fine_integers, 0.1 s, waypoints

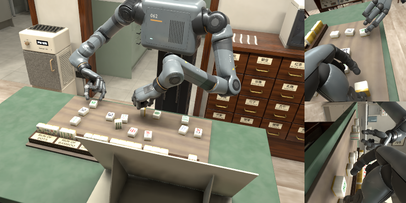R 458 -214 52, 75 26 -61, -17 96 20, 26, tips 16 17 123, 26 75 125, 6 43 75, -13 40 66. L 439 19 68, -31 -14 -94, -54 84 5, 21, tips 17 -20 123, 26 -73 125, 6 -44 74, -13 -41 66. Base. Camera 1302 377 675, -79 -29 -53, -37 93 5
45758,-21412,5235,-818,22470,3238,2574,1617,1702,12309,2610,7507,12467,560,4344,7499,-1310,4016,6632,43928,1925,6822,8007,-26809,712,2149,1708,-2033,12315,2587,-7262,12475,560,-4401,7443,-1314,-4057,6638,0,0,0

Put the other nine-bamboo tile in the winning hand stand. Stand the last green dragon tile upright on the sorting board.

45767,-21419,4921,-735,22512,3198,2111,1717,2202,12309,2610,7007,12467,560,4346,7510,-1319,4015,6642,43940,1920,6509,7992,-26748,701,1687,1708,-2533,12315,2586,-6762,12475,560,-4407,7426,-1333,-4055,6649,-6,0,-7
